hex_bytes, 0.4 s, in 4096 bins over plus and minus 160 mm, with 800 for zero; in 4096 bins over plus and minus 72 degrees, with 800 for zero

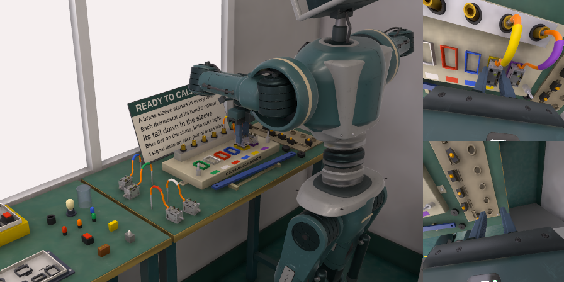R 371 722 1895, 0 100 1, 70 -1 71, 31. L 109 787 1727, -1 100 0, 70 0 72, 24. Base. Camera 849, 0 42 91, 100 0 0

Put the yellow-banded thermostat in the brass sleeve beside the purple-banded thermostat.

800800800800800800B8D802800881800800800DD0800800800
